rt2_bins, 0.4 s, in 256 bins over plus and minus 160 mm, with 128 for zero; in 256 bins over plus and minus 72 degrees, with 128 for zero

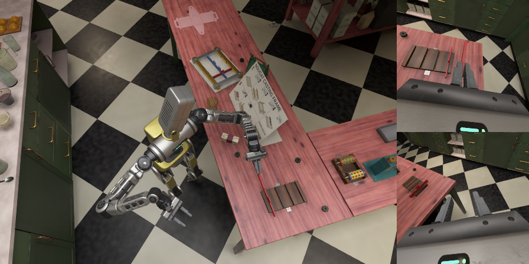R 434 -267 1216, 83 18 -53, 21 -98 0, 46. L 535 205 1181, 69 -44 -58, -53 -85 0, 5. Base. Camera 682 -364 2547, -37 33 -87, 71 70 -3

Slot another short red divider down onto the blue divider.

0 128 128 128 128 128 128 148 67 114 163 127 126 126 254 128 128 128
